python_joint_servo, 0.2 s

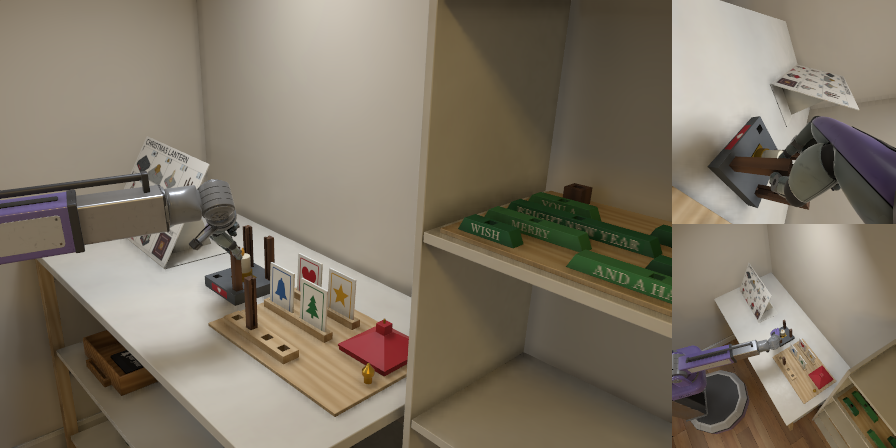R joints 3 92 135 46 -77 -122, 733 101 924, 53 12 -84, -23 97 0, 1, tips 15 32 122, 16 64 122, 7 33 70, -8 29 65, -17 31 56. Torso joints 578. Base. Camera 371 -1199 1494, 41 84 -35, 90 -43 1
arm.servo_j([0.048, 1.609, 0.135, 0.796, -1.341, -2.125])
arm.gripper.move(0.001)
arm.move_thumb(0.015, 0.032, 0.122)
arm.move_index(0.016, 0.064, 0.122)
arm.move_middle(0.007, 0.033, 0.070)
arm.move_ring(-0.008, 0.029, 0.065)
arm.move_little(-0.017, 0.031, 0.056)
torso.move(0.578)
base.move(0.000, 0.000, 0.000)

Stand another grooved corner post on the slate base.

arm.gripper.move(0.011)
arm.move_thumb(0.015, 0.025, 0.122)
arm.move_index(0.015, 0.071, 0.123)
arm.move_middle(0.007, 0.033, 0.075)
arm.move_ring(-0.008, 0.029, 0.070)
arm.move_little(-0.017, 0.031, 0.061)
